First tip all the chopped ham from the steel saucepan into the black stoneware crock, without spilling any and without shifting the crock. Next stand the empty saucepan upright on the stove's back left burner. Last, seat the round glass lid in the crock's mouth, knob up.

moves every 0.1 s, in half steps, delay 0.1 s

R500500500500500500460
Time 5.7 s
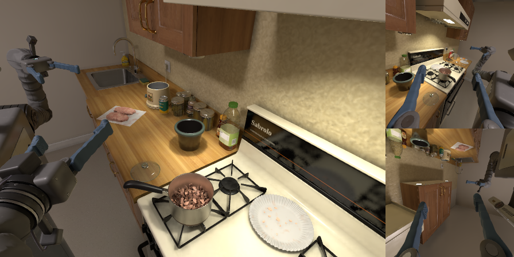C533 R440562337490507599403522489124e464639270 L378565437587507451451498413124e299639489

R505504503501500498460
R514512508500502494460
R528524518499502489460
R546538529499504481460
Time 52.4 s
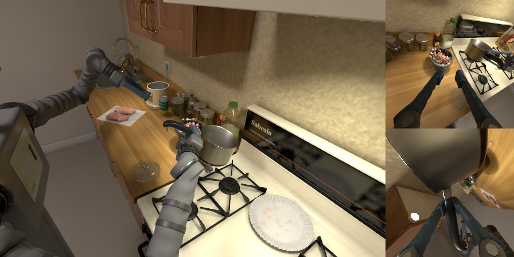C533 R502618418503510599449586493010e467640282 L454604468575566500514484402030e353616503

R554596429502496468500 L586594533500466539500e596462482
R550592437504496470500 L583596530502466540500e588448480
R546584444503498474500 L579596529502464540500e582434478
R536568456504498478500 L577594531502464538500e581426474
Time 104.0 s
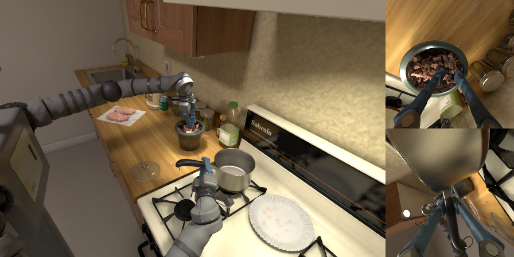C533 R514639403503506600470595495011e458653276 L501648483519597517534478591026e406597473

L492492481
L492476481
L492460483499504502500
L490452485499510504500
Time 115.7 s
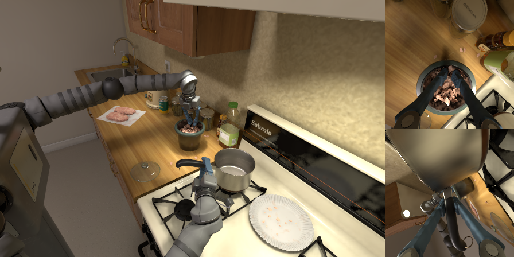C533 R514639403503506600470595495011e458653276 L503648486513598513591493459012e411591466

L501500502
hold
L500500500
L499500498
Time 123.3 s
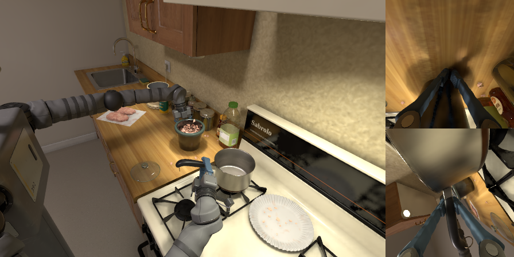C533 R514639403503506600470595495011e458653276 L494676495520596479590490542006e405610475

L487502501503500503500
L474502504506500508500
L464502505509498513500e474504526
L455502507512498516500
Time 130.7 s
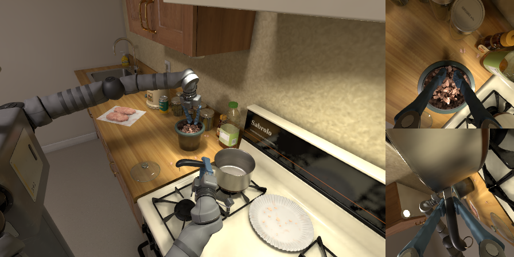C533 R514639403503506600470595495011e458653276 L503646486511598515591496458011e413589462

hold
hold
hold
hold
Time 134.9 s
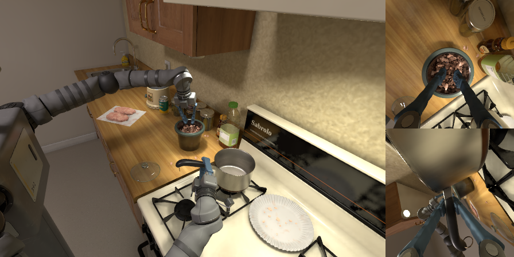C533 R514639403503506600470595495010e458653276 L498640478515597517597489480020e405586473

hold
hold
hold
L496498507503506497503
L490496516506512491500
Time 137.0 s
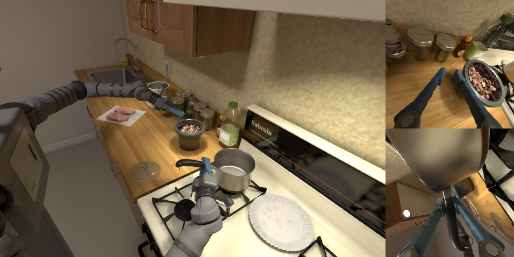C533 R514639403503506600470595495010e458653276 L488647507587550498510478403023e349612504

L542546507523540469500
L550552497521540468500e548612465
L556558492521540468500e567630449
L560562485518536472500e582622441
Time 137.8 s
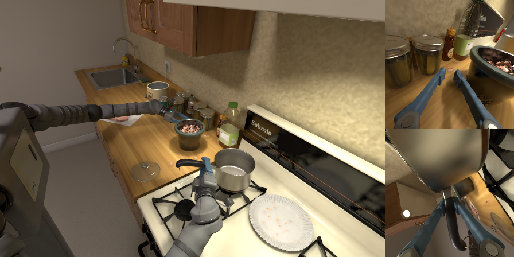C533 R514639403503506600470595495011e458653276 L505663505592529472472498404023e366638493

L566536470
L560530475502500499500
L549524480
L535518486
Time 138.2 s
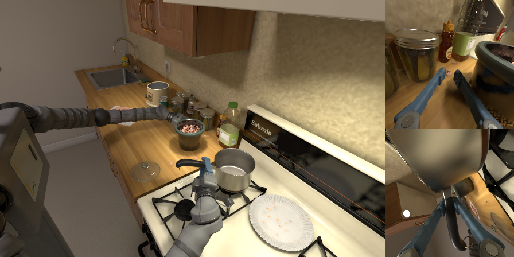C533 R514639403503506600470595495011e458653276 L515669501592527471470500405023e378640486

L523510492
hold
hold
hold
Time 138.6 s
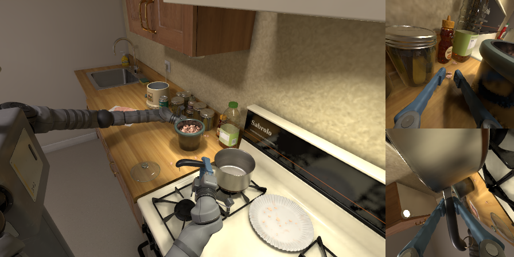C533 R514639403503506600470595495010e458653276 L519670499592527471470500405023e384640482

hold
L505502497500500500503
L511502497500500500503
L520506493500500500503
L527508491500500500503
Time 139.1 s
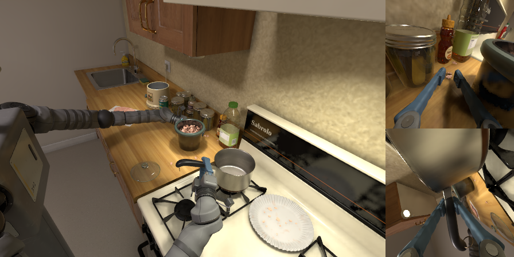C533 R514639403503506600470595495010e458653276 L520671499592527471470500405023e385640482

L532510490
L534510488
L529510491
L522510493
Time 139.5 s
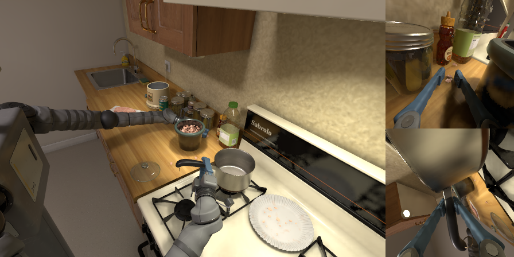C533 R514639403503506600470595495010e458653276 L525672497592527471470500405026e394638476

L516508496
L509506496
hold
hold
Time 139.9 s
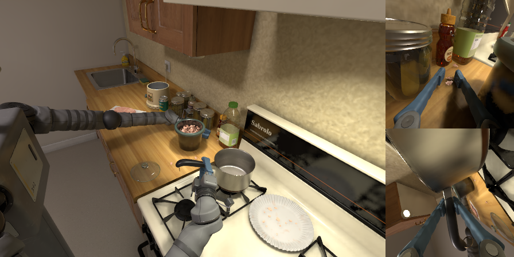C533 R514639403503506600470595495010e458653276 L527673497592527471470500405026e397636473

hold
L502502499500500500482
hold
hold
hold
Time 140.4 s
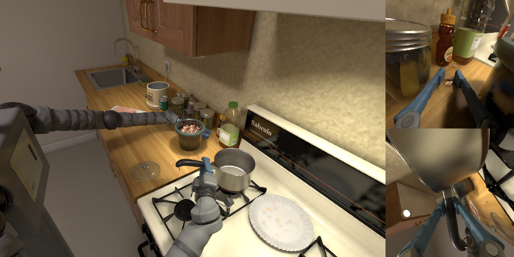C533 R514639403503506600470595495010e458653276 L527673496592527471470500405026e398636473

hold
hold
hold
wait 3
L496502501
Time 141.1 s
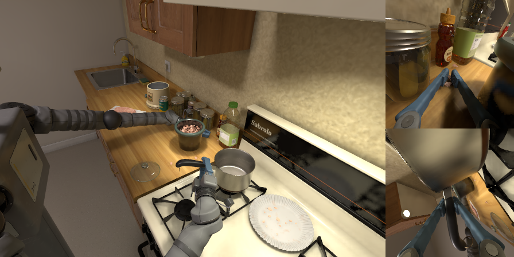C533 R514639403503506600470595495010e458653276 L527673496592527471470500405005e398636472

L491502502
L484502506
L475502508
L466502512
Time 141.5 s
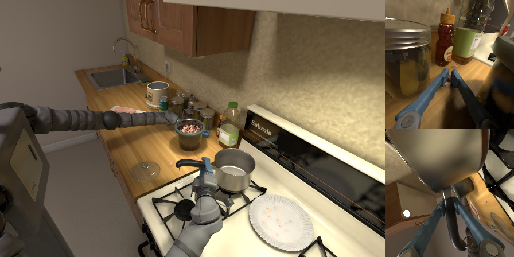C533 R514639403503506600470595495010e458653276 L526673496592527471470500405005e395638475

L457502514
L451502512
L451502514
L458502512
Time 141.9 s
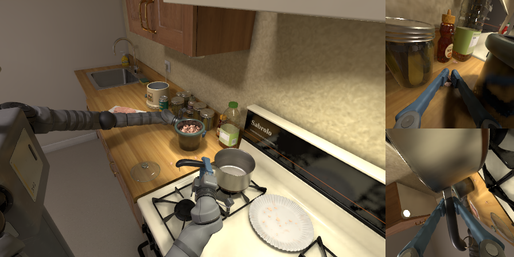C533 R514639403503506600470595495010e458653276 L520673499592527472471500404005e386642480

L466502510
hold
hold
hold
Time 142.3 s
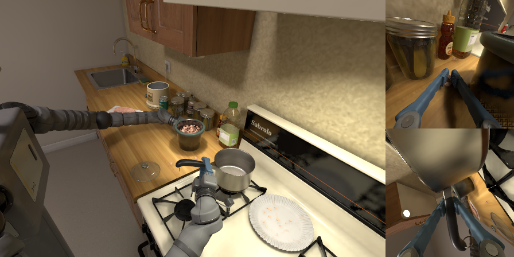C533 R514639403503506600470595495010e458653276 L516673500592527472471500404005e381643483

hold
hold
hold
hold
hold
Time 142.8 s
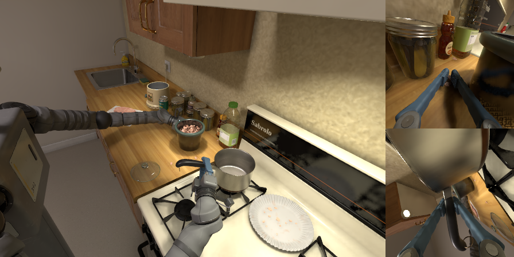C533 R514639403503506600470595495010e458653276 L516673500592527471470500404005e381643483

hold
hold
hold
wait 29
L489502503
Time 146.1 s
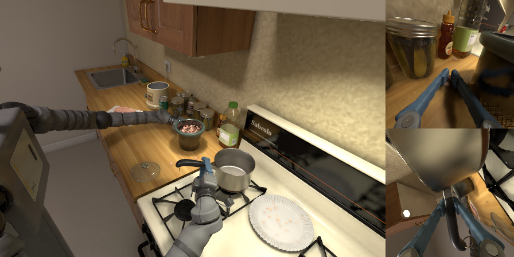C533 R514639403503506600470595495010e458653276 L516673500592527471470500405005e381643483

L480502505
L462502511
L448500515
L435500520
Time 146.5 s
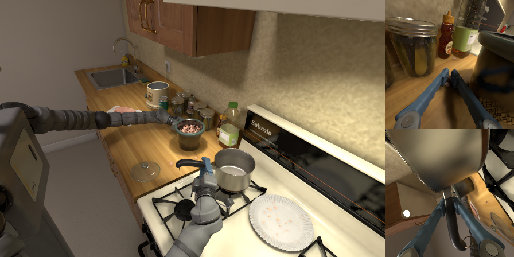C533 R514639403503506600470595495010e458653276 L514673500592527471470500405005e378643484

L428500520
L426500522
L427500520
L427500520
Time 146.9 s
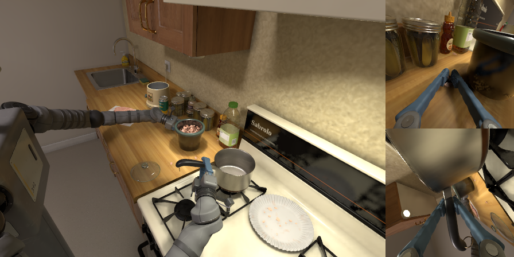C533 R514639403503506600470595495010e458653276 L502673504592527472471500404005e364645490

L425500519
L424500521
L426500522
L428500520
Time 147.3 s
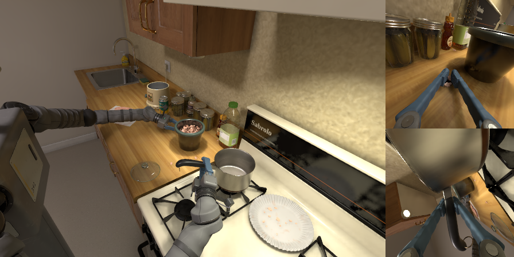C533 R514639403503506600470595495010e458653276 L492673507592527472471500404005e355645493

L435500520
L444500516
L453500513
L464500509
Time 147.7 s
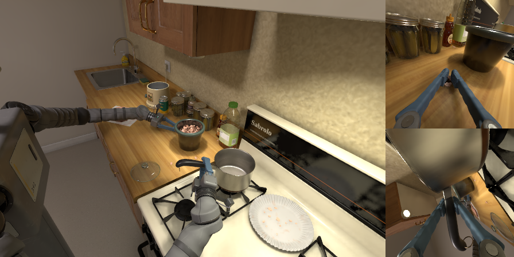C533 R514639403503506600470595495010e458653276 L480673510592527472471500404005e344644495

L473500507
L484496504
L491492502
L498486499502500507500
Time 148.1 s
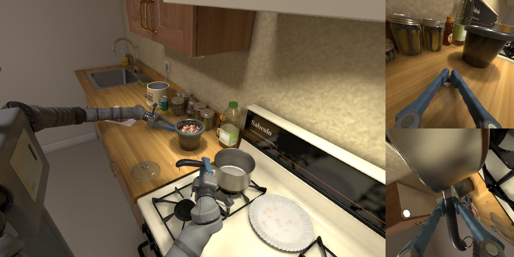C533 R514639403503506600470595495010e458653276 L477673511592527472470500404005e341644495

L500482500505500514500
L501482498508500525500
L500486500511500536500
L498492501515500545500
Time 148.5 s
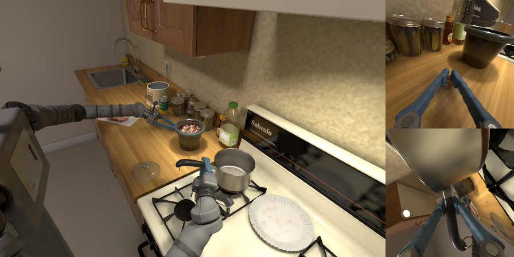C533 R514639403503506600470595495010e458653276 L476671511590533472470500405005e341639498

L498494501515500552500
L495496503516500556500
L495496505518500556500
L495496505518498556500
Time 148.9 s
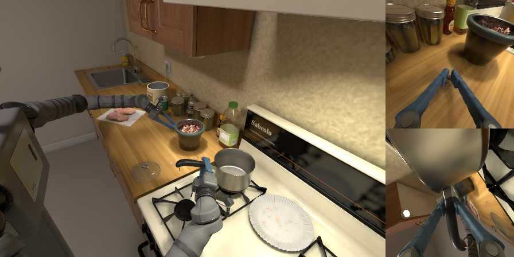C533 R514639403503506600470595495010e458653276 L476670511579557475470500405005e346627502

L495496505518498556500
L495496505518498556500
L493496504518500558500
L493496504518500558500
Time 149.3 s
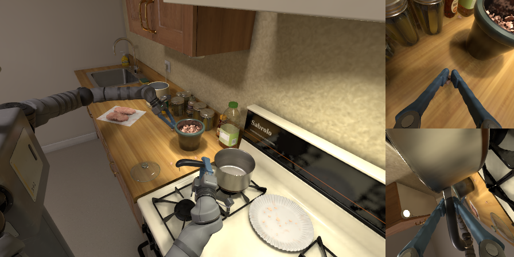C533 R514639403503506600470595495010e458653276 L476670511558579482470500405005e357617502

L493496502518500556500
L493496502519500555500
L493496502517500552500
L496496501515500543500
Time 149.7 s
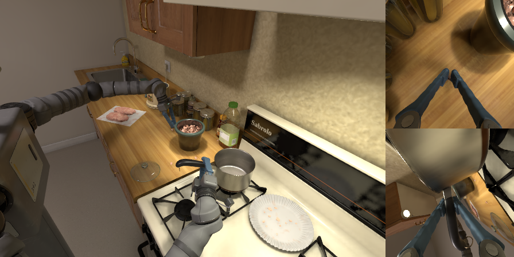C533 R514639403503506600470595495010e458653276 L475670512531594490470499405005e373608498

L498494501512500532500
hold
L498498499504500509500
hold
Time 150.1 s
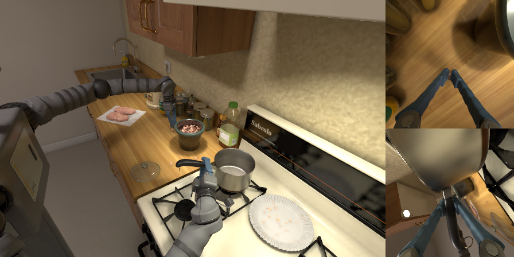C533 R514639403503506600470595495010e458653276 L474669512512599496470500405005e386602491

hold
L500500500
hold
hold
hold
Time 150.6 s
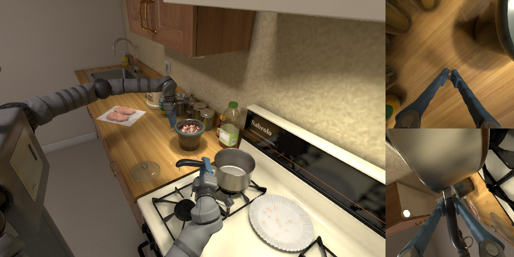C533 R514639403503506600470595495010e458653276 L474669512510599497470500405005e387602490

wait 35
L501488496
L504472493
L507444487500498500500
L511420482
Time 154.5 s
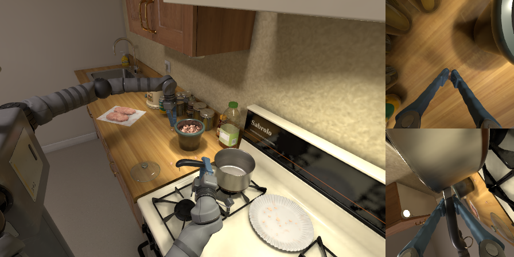C533 R514639403503506600470595495010e458653276 L474667511510599497470500405005e387601490

L517400475
L518392470500498500500
L522394464500496500500
L526400457500494500500
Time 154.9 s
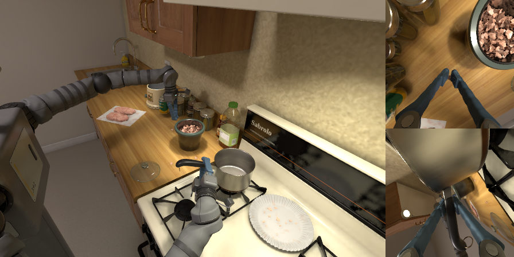C533 R514639403503506600470595495010e458653276 L477652508511599497471500404005e389594489

L535420445498494499500
L545442431499494498500
L555466417499492498500
L559484408501492498500
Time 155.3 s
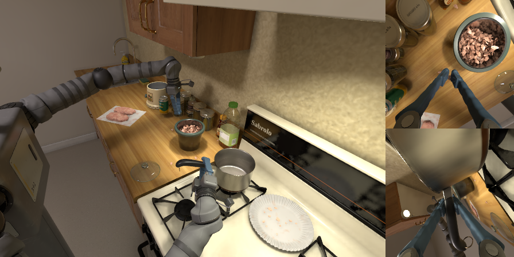C533 R514639403503506600470595495010e458653276 L483639499511599497475500403005e393586484

L560498406501490498500
L556508411499492498500
L548520426499492498500
L539528440
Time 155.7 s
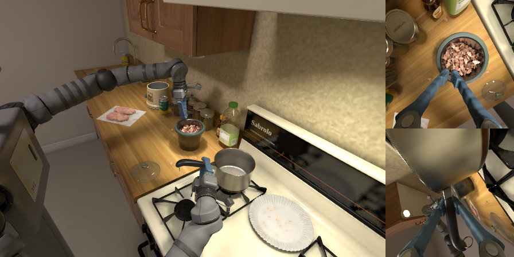C533 R514639403503506600470595495010e458653276 L493639483513599497480500402005e402586476

L531536454501496498500
L524538465
L517534474499498498500
L511526480499498498517
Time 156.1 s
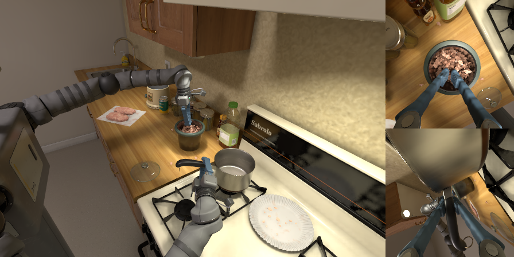C533 R514639403503506600470595495010e458653276 L497644477513599498481500402005e405588473

hold
hold
L501502498500500500500
hold
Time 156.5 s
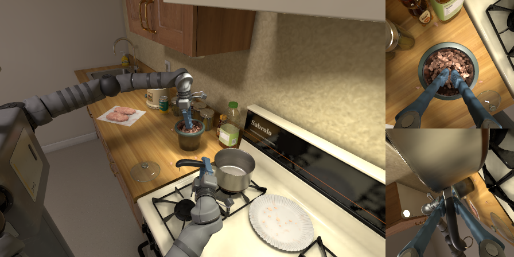C533 R514639403503506600470595495010e458653276 L498647475514599497482500402009e406590473

hold
hold
L500494500
L500488500
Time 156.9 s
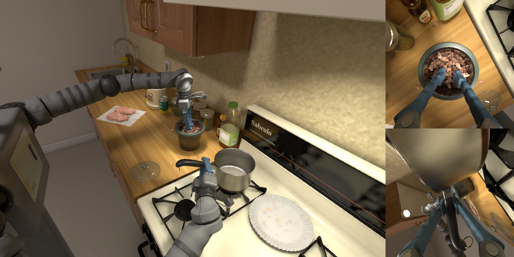C533 R514639403503506600470595495010e458653276 L498647475514599497482500402022e406590473

L500478500
L500470500
L500470500
L500474500
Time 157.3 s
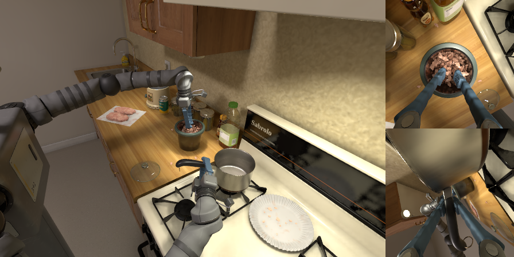C533 R514639403503506600470595495010e458653276 L498644475514599497482500402022e406589473

L500484500
hold
hold
hold
